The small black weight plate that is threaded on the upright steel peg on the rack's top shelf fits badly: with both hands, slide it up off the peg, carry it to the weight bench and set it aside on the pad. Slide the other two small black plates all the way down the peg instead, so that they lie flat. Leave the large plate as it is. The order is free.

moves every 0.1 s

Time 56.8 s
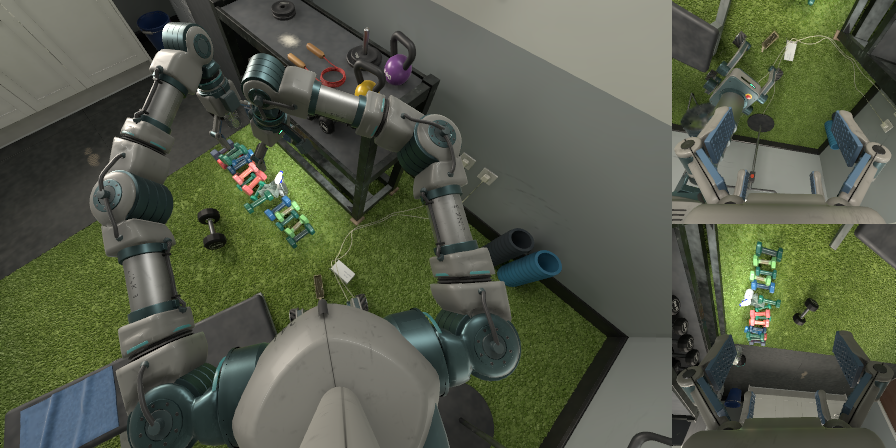C567 R453632355485598509445499416096e534597329 L428631371514599491555500584096e401600302 E488566

B497492510
B494492491
B485481476
B476468463
B469459454
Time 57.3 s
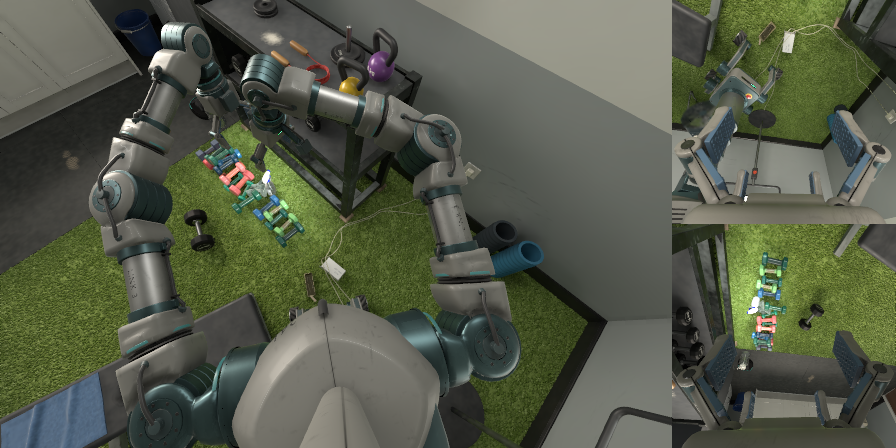C567 R457632355487599510445501416096e539596332 L432632371516598491555499584096e406600301 E489566

B465454448
B464454447
B467460451
B473469460
B481480472
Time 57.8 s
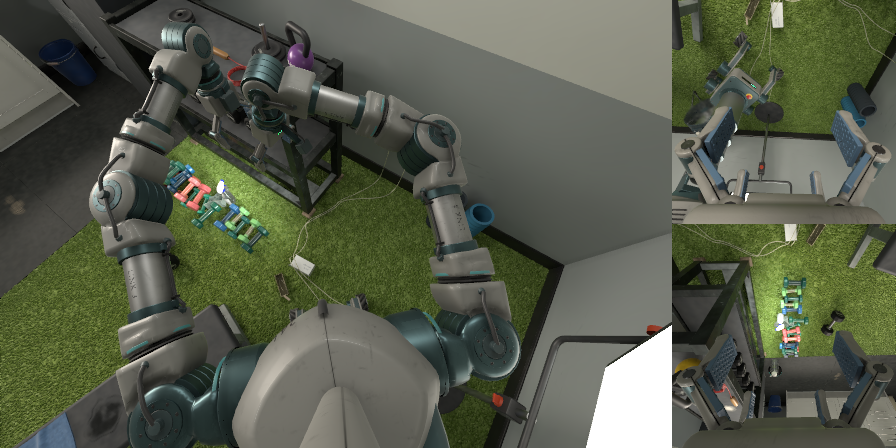C567 R452631355484598509445499416096e529596330 L427631371513599490555501584096e396600300 E488566

B490491486
hold
hold
hold
hold
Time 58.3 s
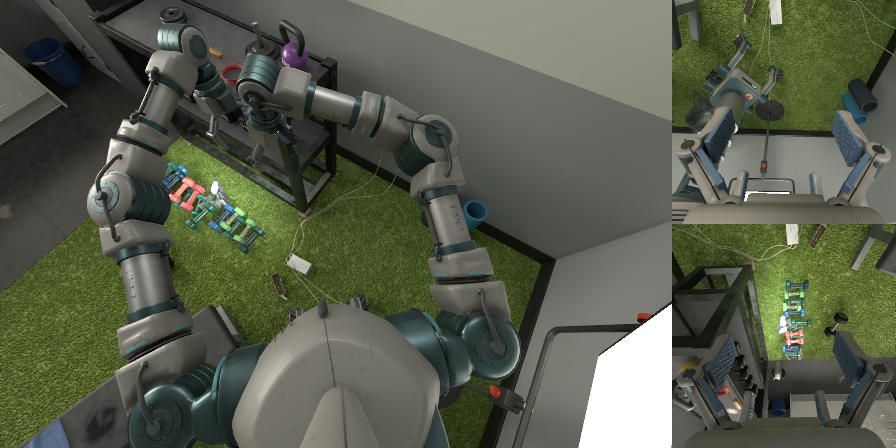C567 R453632355486599510445500416096e536596329 L428632371515598491555500584096e404601300 E488566

hold
hold
hold
hold
hold
